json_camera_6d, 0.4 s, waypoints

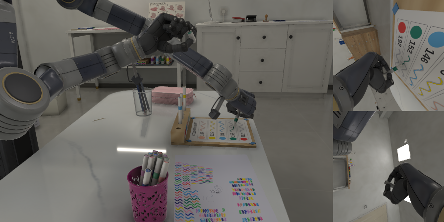R 71 -181 693, 90 15 -42, 33 -85 41, 1, tips 18 34 107, 19 55 108, 6 45 63, -10 43 56, -22 42 51. L 262 12 1031, 4 29 96, -93 -33 14, 1, tips 18 -34 107, 19 -55 109, 7 -45 62, -10 -43 56, -22 -42 51. Base. Camera 404, -3 -94 -33
{"right": {"position": [0.071, -0.181, 0.693], "rotation": [0.296, 0.506, 0.810, 0.330, -0.850, 0.411], "gripper": 0.001, "thumb": [0.018, 0.034, 0.107], "index": [0.019, 0.055, 0.108], "middle": [0.006, 0.045, 0.063], "ring": [-0.010, 0.043, 0.056], "little": [-0.022, 0.042, 0.051]}, "left": {"position": [0.262, 0.012, 1.031], "rotation": [-0.357, 0.897, -0.261, -0.933, -0.331, 0.140], "gripper": 0.001, "thumb": [0.018, -0.034, 0.107], "index": [0.019, -0.055, 0.109], "middle": [0.007, -0.045, 0.062], "ring": [-0.010, -0.043, 0.056], "little": [-0.022, -0.042, 0.051]}, "base": [0.000, 0.000, 0.000]}

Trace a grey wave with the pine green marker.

{"right": {"position": [0.071, -0.181, 0.693], "rotation": [0.296, 0.507, 0.810, 0.330, -0.849, 0.411], "gripper": 0.000, "thumb": [0.019, 0.040, 0.104], "index": [0.020, 0.048, 0.104], "middle": [0.006, 0.045, 0.063], "ring": [-0.010, 0.043, 0.055], "little": [-0.022, 0.042, 0.051]}, "left": {"position": [0.254, 0.008, 1.042], "rotation": [-0.357, 0.897, -0.260, -0.933, -0.331, 0.141], "gripper": 0.000, "thumb": [0.019, -0.040, 0.104], "index": [0.020, -0.048, 0.104], "middle": [0.007, -0.045, 0.062], "ring": [-0.010, -0.043, 0.056], "little": [-0.022, -0.042, 0.050]}, "base": [0.000, 0.000, 0.000]}
